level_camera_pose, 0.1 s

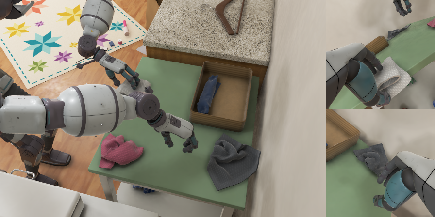R 49 959 651, 0 100 0, 99 0 -15, 34, tips 21 31 153, 30 85 154, 6 85 154. L -175 1058 1051, 40 90 -18, -82 43 36, 66, tips 21 -15 153, 30 -102 155, 6 -102 155. Camera 1079, 0 76 65, 100 1 0
R512740413500600500599500485034t500500500i500500500m500500500 L456764513540590482418543536066t500500500i500500500m500500500

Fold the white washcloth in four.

R512740413500600500599501485034 L458764512540590482418543536069t500501500i500499500m500499500
